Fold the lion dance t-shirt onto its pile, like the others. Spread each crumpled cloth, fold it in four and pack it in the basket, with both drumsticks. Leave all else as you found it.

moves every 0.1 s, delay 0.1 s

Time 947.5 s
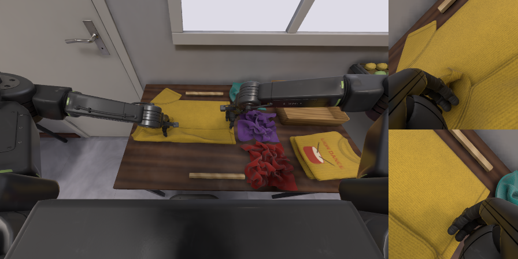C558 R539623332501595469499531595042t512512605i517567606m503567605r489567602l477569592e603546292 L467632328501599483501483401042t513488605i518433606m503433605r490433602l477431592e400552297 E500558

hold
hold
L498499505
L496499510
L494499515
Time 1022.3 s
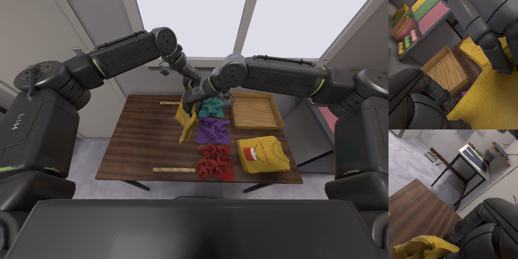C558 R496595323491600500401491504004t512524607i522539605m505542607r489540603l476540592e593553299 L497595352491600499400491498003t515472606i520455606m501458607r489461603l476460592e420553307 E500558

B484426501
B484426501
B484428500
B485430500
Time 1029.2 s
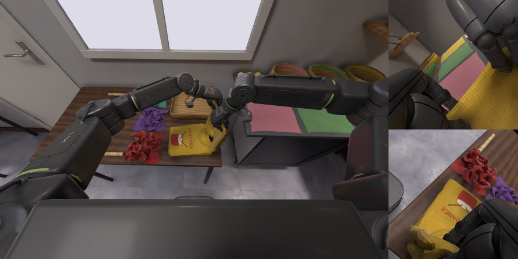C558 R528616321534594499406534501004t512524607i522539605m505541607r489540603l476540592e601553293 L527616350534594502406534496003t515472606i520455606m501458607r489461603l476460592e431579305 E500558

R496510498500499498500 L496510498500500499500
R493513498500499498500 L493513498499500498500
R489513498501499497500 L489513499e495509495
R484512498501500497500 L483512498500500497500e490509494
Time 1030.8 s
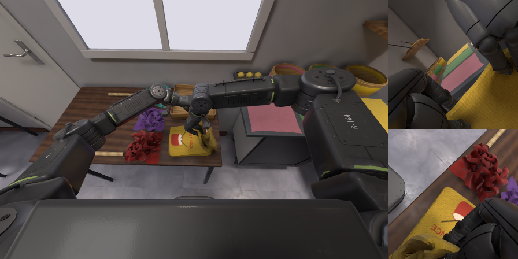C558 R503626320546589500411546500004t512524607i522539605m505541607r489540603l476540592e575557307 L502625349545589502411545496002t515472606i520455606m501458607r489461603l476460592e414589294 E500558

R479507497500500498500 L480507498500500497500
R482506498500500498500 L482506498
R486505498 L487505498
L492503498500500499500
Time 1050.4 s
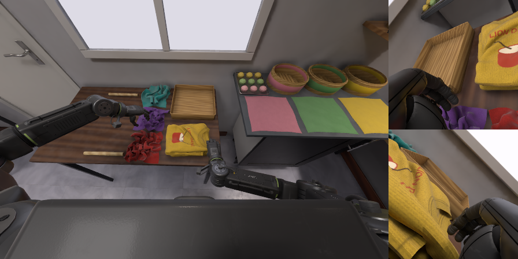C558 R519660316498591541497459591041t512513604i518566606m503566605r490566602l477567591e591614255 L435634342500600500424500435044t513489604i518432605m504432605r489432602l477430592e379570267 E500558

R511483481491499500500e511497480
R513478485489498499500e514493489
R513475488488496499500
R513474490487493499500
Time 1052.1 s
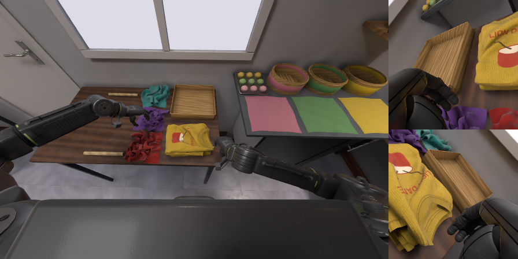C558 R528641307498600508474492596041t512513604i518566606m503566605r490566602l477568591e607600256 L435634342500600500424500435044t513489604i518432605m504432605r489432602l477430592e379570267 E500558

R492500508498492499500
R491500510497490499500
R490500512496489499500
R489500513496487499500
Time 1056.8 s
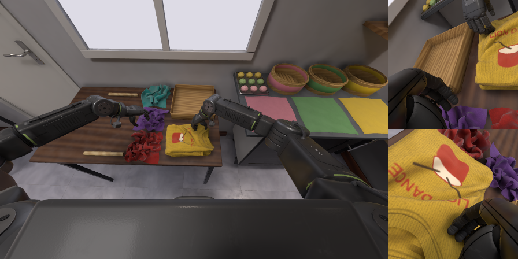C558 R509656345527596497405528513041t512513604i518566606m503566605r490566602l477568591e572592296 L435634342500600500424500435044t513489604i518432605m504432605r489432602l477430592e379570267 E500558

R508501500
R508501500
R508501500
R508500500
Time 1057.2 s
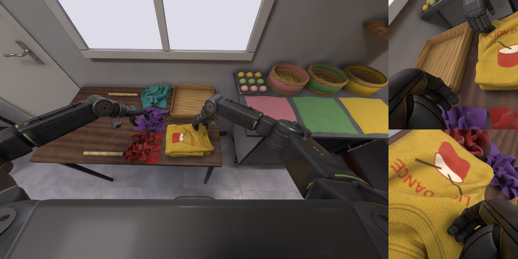C558 R511657346527596497405527513041t512513604i518566606m503566605r490566602l477568591e573592296 L435634342500600500424500435044t513489604i518432605m504432605r489432602l477430592e379570267 E500558

R508500500
R508501500
R508501500
R508501500
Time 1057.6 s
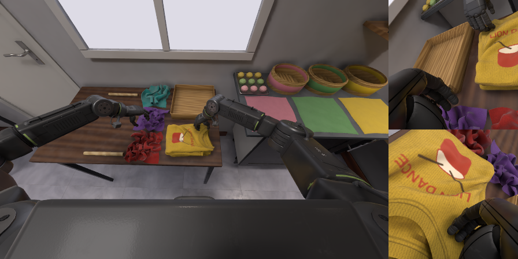C558 R513657346527596497405527513041t512513604i518566606m503566605r490566602l477568591e574592296 L435634342500600500424500435044t513489604i518432605m504432605r489432602l477430592e379570267 E500558

R508501500
R507501500
hold
hold
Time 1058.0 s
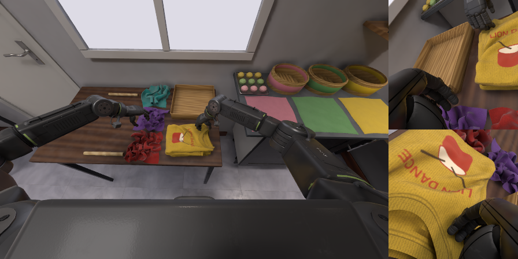C558 R514657346527596497405527513041t512513604i518566606m503566605r490566602l477568591e575592295 L435634342500600500424500435044t513489604i518432605m504432605r489432602l477430592e379570267 E500558

Ri500499500
R501499499
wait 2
R501501499
R501503499
hold
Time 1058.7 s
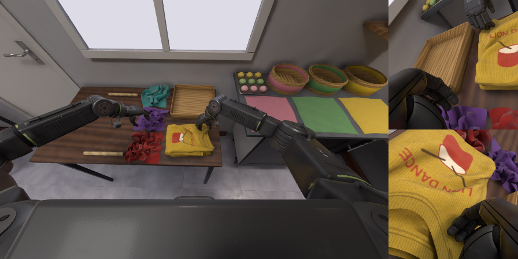C558 R515658347527596497405527513040t512513604i518565606m503566605r490566602l477568591e575592295 L435634342500600500424500435044t513489604i518432605m504432605r489432602l477430592e379570267 E500558

R501503499
R502502499
R503501499
R504500500
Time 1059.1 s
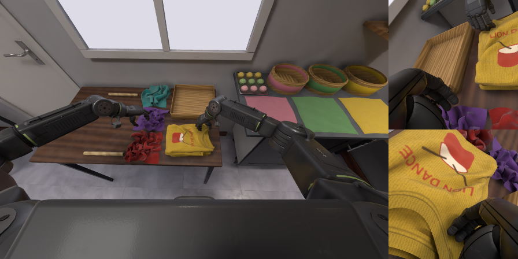C558 R515659347527596497405527513040t512513604i518565606m503566605r490566602l477568591e575592295 L435634342500600500424500435044t513489604i518432605m504432605r489432602l477430592e379570267 E500558

R506500500
R507500501
R507500501
R508500501
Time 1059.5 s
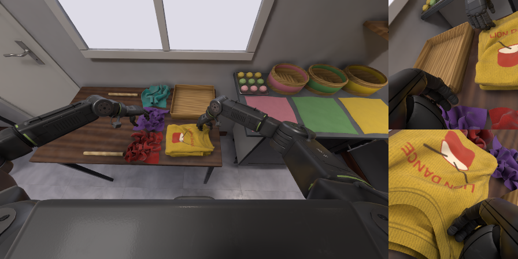C558 R517659347527596497405528513040t512513604i518565606m503566605r490566602l477568591e576592295 L435634342500600500424500435044t513489604i518432605m504432605r489432602l477430592e379570267 E500558

R508500501
hold
R504499500
hold
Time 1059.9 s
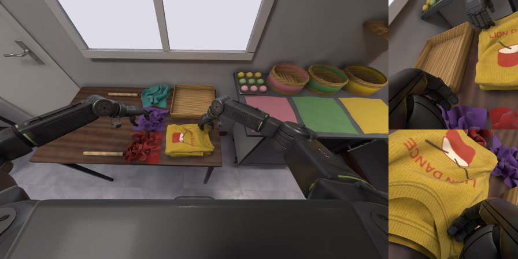C558 R518659347527596497405527513040t512513604i518565606m503566605r490566602l477568591e577592294 L435634342500600500424500435044t513489604i518432605m504432605r489432602l477430592e379570267 E500558

hold
hold
R501495499500502500500
R501489499500504500500
R501484498500507500500
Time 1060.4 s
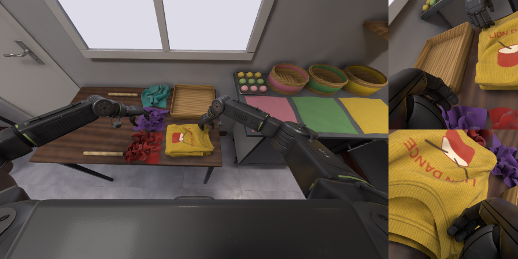C558 R519658348527596497405528514040t512513604i518565606m503566605r490566602l477568591e577592294 L435634342500600500424500435044t513489604i518432605m504432605r489432602l477430592e379570267 E500558

R501481498500508500500
R501480497500510500500
R501481497500511500500
R501484496500512500500
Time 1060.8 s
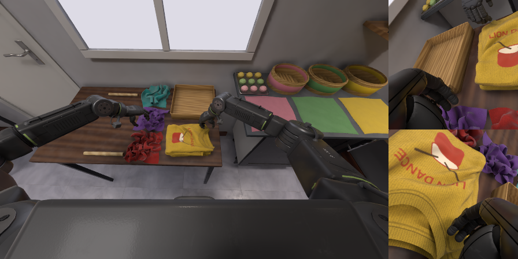C558 R519653347527596494406528522040t512513604i518565606m503566605r490566602l477568591e579591294 L435634342500600500424500435044t513489604i518432605m504432605r489432602l477430592e379570267 E500558

R500488495500512500500
R499492494500513500500
R498494492500514501500
R496495489500515501500
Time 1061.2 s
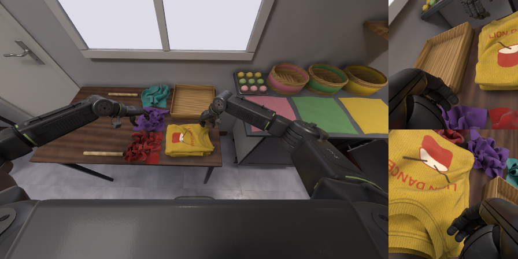C558 R518650346526596491410528534040t512513604i518565606m503566605r490566602l477568591e582590294 L435634342500600500424500435044t513489604i518432605m504432605r489432602l477430592e379570267 E500558

R493496487500515501500
R491496484500516501500
R489496482500516501500
R488496480500517501500
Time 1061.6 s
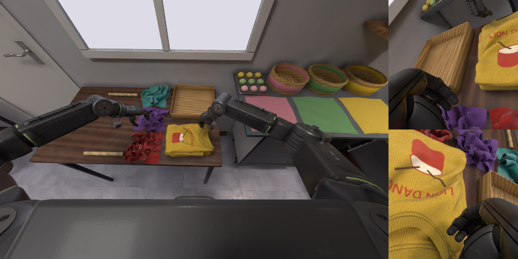C558 R516648342524596487417527548040t512513604i518565606m503566605r490566602l477568591e583591292 L435634342500600500424500435044t513489604i518432605m504432605r489432602l477430592e379570267 E500558

R487497478500517501500
R485497476500518501500e500507495
R484497476501518501500
R483497475501518501500
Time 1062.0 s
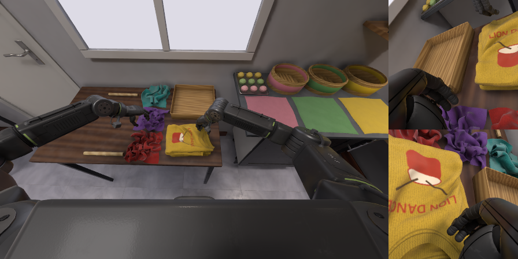C558 R512647336520597483427526563040t512513604i518565606m503566605r490566602l477568591e584593290 L435634342500600500424500435044t513489604i518432605m504432605r489432602l477430592e379570267 E500558

R483498475501518501500e495506498
R483498475501518501500e495501502
R484498475500517501500e494497505
R485498476500517501500e493495507
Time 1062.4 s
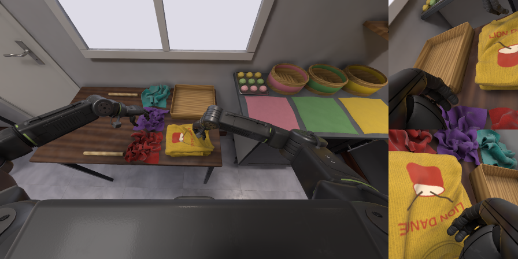C558 R507647329516597481438525574040t512513604i518565606m503566605r490566602l477568591e583595289 L435633342500600500424500435044t513489604i518432605m504432605r489432602l477430592e379570267 E500558

R486498478500517501500e492495508
R487499480500518500500e491494509
R489500482500518500500e490494510
R490501484500519500500e489493511
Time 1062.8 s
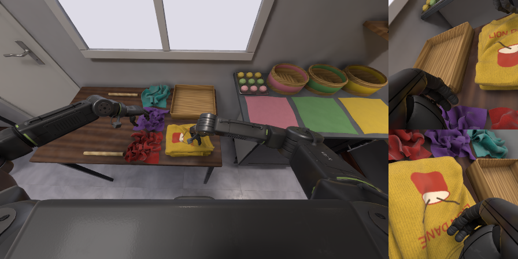C558 R502647322511597478455525586040t512513604i518565606m503566605r490566602l477568591e581594291 L435634342500600500424500435044t513489604i518432605m504432605r489432602l477430592e379570267 E500558

R490503486500519500500e487494511
R491504488500519500500e486494510
R492506488500518500500e486493510
R494508489500515500500e487492510
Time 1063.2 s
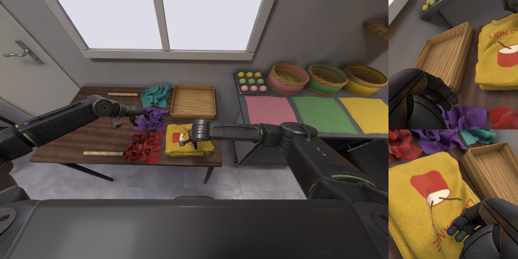C558 R498648318507597476472525593040t512513604i518565606m503566605r490566602l477568591e578592294 L435633342500600500424500435044t513489604i518432605m504432605r489432602l477430592e379570267 E500558

R496510489500512500500e489492509
R497513489500508500500e491492509
R499516489e492492508
R500519489e493492507
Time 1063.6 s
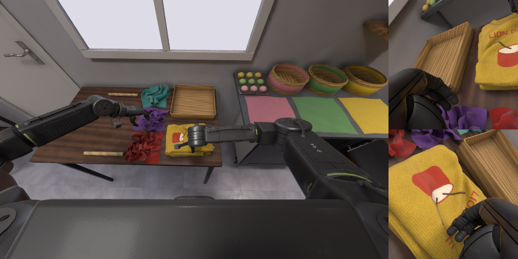C558 R497651315504597476484525596040t512513604i518565606m503566605r490566602l477568591e574590297 L435634342500600500424500435044t513489604i518432605m504432605r489432602l477430592e379570267 E500558

R501519488e493492507
R501515485e493491507
R501509482e494490508
R501504485e495491506
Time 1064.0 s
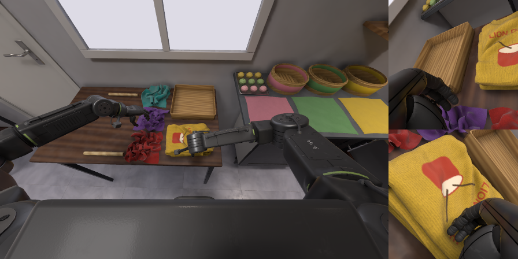C558 R496657311504597476485524596040t512513604i518565606m503566605r490566602l477568591e572588299 L435634342500600500424500435044t513489604i518432605m504432605r489432602l477430592e379570267 E500558

hold
hold
hold
R501500498
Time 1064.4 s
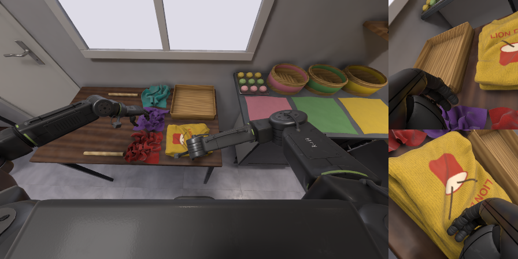C558 R496658308504597476485525596040t512513604i518565606m503566605r490566602l477568591e571586301 L435634342500600500424500435044t513489604i518432605m504432605r489432602l477430592e379570267 E500558

hold
Ri500500499
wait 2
R503492497503497501500e502490505
R506484495506493501500e504479509
R508476493509489502500i500500501e507469512
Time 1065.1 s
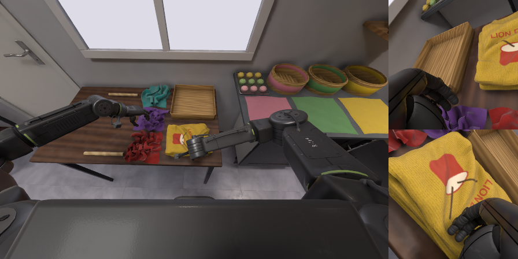C558 R497657308504597477484523596041t512513604i518566605m503566605r490566602l477568591e571585301 L435634342500600500424500435044t513489604i518432605m504432605r489432602l477430592e379570267 E500558

R510471491510487502500e509464512
R510471491510487503500e512468509
R510473492509488503500
R507481494506491502500
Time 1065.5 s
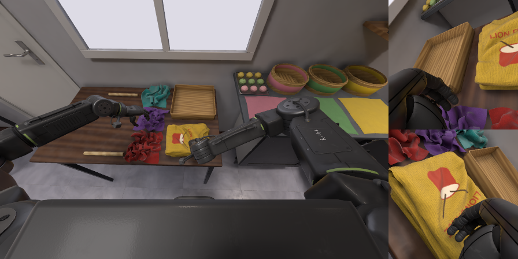C558 R499649306503599488471513595041t512513604i518566606m503566605r490566602l477568591e574576304 L435634342500600500424500435044t513489604i518432605m504432605r489432602l477430592e379570267 E500558

hold
hold
hold
hold
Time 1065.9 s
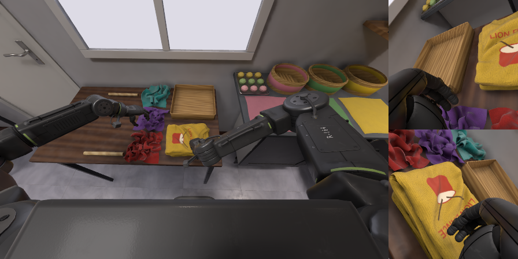C558 R500645305503600492465509593041t512513604i518566606m503566605r490566602l477568591e576572305 L435633342500600500424500435044t513489604i518432605m504432605r489432602l477430592e379570267 E500558

R511494501501499500500 L499498496500498500500
R521488504502498501500 L496497493500496500500
R534481507504496502500 L494496490500495500500
R543477509505495502500e549472483 L492496488500493500500
R551476510505495502500e556469475 L490495487500492500500
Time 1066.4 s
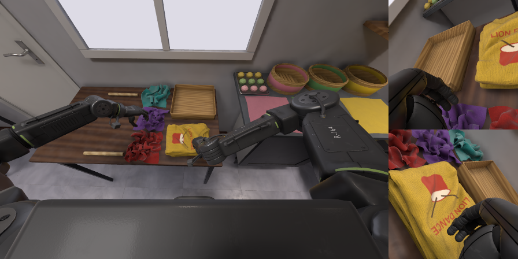C558 R504643306503600493464507593041t512513604i518566606m503566605r490566602l477568591e582569303 L434633341500600500425500434044t513489604i518432605m504432605r489432602l477430592e378569265 E500558

R557475512505495502500e561466466 L488495486500491501500
R562478512503496501500e565469456 L487495485500491501500
R565480512502497501500e566477444 L486495483500490500500
R568483511e562482436 L486494483500490500500
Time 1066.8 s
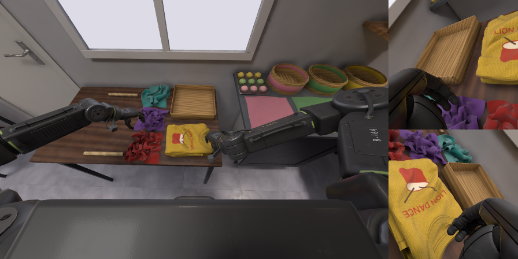C558 R521635310500600499459501591041t512513604i518566606m503566605r490566602l477568591e600560294 L430632337500600500432500427044t513489604i518432605m504432605r489432602l477430592e375567261 E500558

R570486511e557490428 L486494483500489500500
R570488510 L486494483499490500500
R568491510e539496429 L486495484499490500500
R565492509501500500500 L487495485500491500500
